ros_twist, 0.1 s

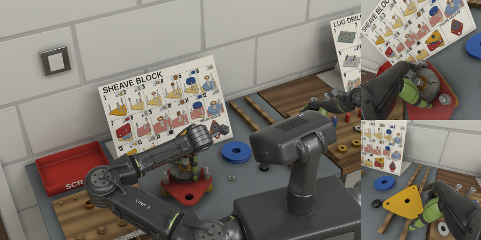R 478 -270 90, -7 51 -86, 99 15 1, 69, tips 15 -10 124, 15 104 124, 6 44 74, -10 40 66, -22 39 60. L 442 165 70, 0 1 -100, -96 -29 0, 93, tips 15 6 124, 24 -104 125, 6 -100 125, -10 -40 63, -21 -39 57. Base. Camera -752 471 1178, 78 -19 -60, -28 -96 -5

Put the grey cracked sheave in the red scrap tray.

right_twist: {linear: {x: 0.000, y: 0.000, z: 0.000}, angular: {x: 0.00, y: 0.00, z: 0.00}}
right_gripper: {position: 0.069}
right_thumb: {thumb_x: 0.000, thumb_y: 0.000, thumb_z: 0.000}
right_index: {index_x: 0.000, index_y: 0.000, index_z: 0.000}
right_middle: {middle_x: 0.000, middle_y: 0.000, middle_z: 0.000}
right_ring: {ring_x: 0.000, ring_y: 0.000, ring_z: 0.000}
right_little: {little_x: 0.000, little_y: 0.000, little_z: 0.000}
left_twist: {linear: {x: 0.001, y: -0.002, z: 0.051}, angular: {x: 0.00, y: 0.00, z: 0.00}}
left_gripper: {position: 0.078}
left_thumb: {thumb_x: 0.000, thumb_y: 0.000, thumb_z: 0.000}
left_index: {index_x: 0.000, index_y: 0.000, index_z: 0.000}
left_middle: {middle_x: 0.000, middle_y: 0.000, middle_z: 0.000}
left_ring: {ring_x: 0.000, ring_y: 0.000, ring_z: 0.000}
left_little: {little_x: 0.000, little_y: 0.000, little_z: 0.000}
cmd_vel: {linear: {x: 0.000, y: 0.000}, angular: {z: 0.00}}
